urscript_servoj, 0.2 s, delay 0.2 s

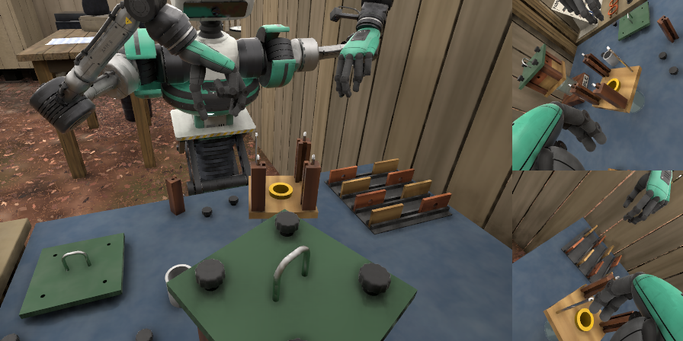R joints 90 35 -46 99 102 -94 -36, 471 -63 298, 16 2 -99, -14 99 0, 46, tips 15 16 124, 24 77 125, 6 77 125, -10 40 66, -21 39 60. L joints 137 89 -94 122 115 -79 -22, 405 278 295, 13 7 -99, -54 84 -1, 44, tips 15 -17 124, 24 -76 125, 6 -76 125, -10 -40 66, -21 -39 59. Torso joints 198. Base. Camera 1057 -170 513, -82 26 -51, 30 95 0
servoj([1.5743, 0.6165, -0.7959, 1.7290, 1.7877, -1.6419, -0.6247]) # right
rq_move(132) # right
set_thumb([0.015, 0.016, 0.124]) # right
set_index([0.024, 0.077, 0.125]) # right
set_middle([0.006, 0.077, 0.125]) # right
set_ring([-0.010, 0.040, 0.066]) # right
set_little([-0.021, 0.039, 0.060]) # right
servoj([2.3936, 1.5547, -1.6366, 2.1234, 2.0099, -1.3818, -0.3762]) # left
rq_move(138) # left
set_thumb([0.015, -0.017, 0.124]) # left
set_index([0.024, -0.076, 0.125]) # left
set_middle([0.006, -0.076, 0.125]) # left
set_ring([-0.010, -0.040, 0.066]) # left
set_little([-0.021, -0.039, 0.059]) # left
set_torso([0.198])
set_base([0.000, 0.000, 0.0000])

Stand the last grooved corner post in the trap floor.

servoj([1.3483, 0.8620, -0.7154, 1.9548, 1.9218, -1.6309, -0.8296]) # right
rq_move(130) # right
set_index([0.024, 0.078, 0.125]) # right
set_ring([-0.010, 0.041, 0.066]) # right
servoj([2.3963, 1.5532, -1.6339, 2.1226, 2.0110, -1.3854, -0.3743]) # left
set_thumb([0.015, -0.016, 0.124]) # left
set_little([-0.022, -0.039, 0.059]) # left
set_torso([0.197])
